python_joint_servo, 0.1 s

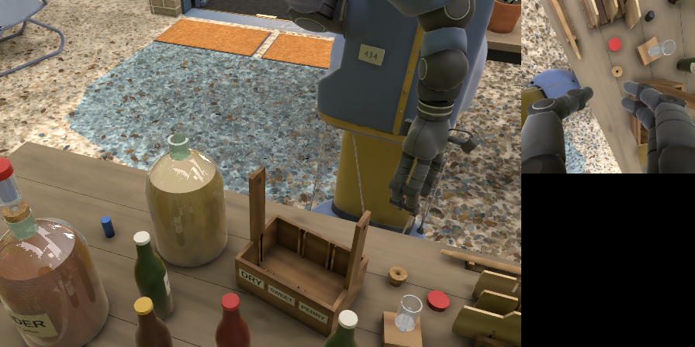R joints 135 5 -112 123 -51 21 -133, 531 157 929, 11 7 -99, 95 -31 9, 49, tips 0 -37 177, 15 35 178, -15 35 178. Torso joints 499. Base. Camera 1275 170 1560, -69 -33 -65, -43 90 0
arm.servo_j([2.356, 0.087, -1.948, 2.146, -0.889, 0.365, -2.320])
arm.gripper.move(0.049)
arm.move_thumb(0.000, -0.037, 0.177)
arm.move_index(0.015, 0.035, 0.178)
arm.move_middle(-0.015, 0.035, 0.178)
torso.move(0.499)
base.move(0.000, 0.000, 0.000)

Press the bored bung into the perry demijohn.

arm.servo_j([2.294, 0.029, -2.008, 2.094, -0.855, 0.339, -2.498])
arm.gripper.move(0.050)
torso.move(0.500)
